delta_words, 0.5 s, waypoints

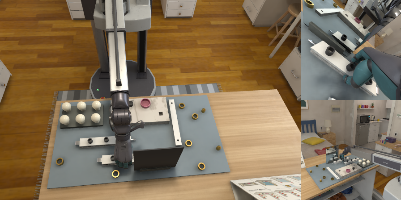R -56 945 307, 0 100 0, 10 0 -99, 33, tips 16 20 122, 21 68 123, 4 68 122, -13 69 119, -28 76 107. Base. Camera 973, 4 83 56, 100 -5 0

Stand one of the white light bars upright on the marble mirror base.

R left 4 up 59 away 16 ccw 3 tipleft 6 close 15t503530490i500482496m500491498r500496499l500489500
